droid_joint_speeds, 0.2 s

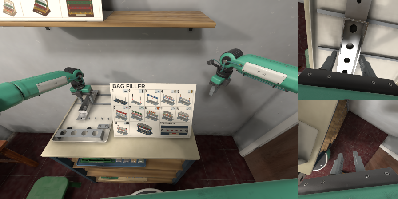R joints 89 61 -93 92 -91 86 -1, 616 -418 158, 1 0 -100, 53 -85 0, 27. L joints 85 40 -104 64 -86 73 19, 722 363 41, 0 0 -100, -10 -100 0, 60. Torso joints 656. Base. Camera 137 -7 627, 69 -6 -72, -8 -100 0

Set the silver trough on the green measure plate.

[0.00, 0.00, 0.00, 0.00, 0.00, 0.00, 0.00, 0.75, -0.03, -0.01, 0.00, -0.02, -0.01, -0.03, 0.00, 0.45, 0.000, 0.000, 0.000, 0.00]
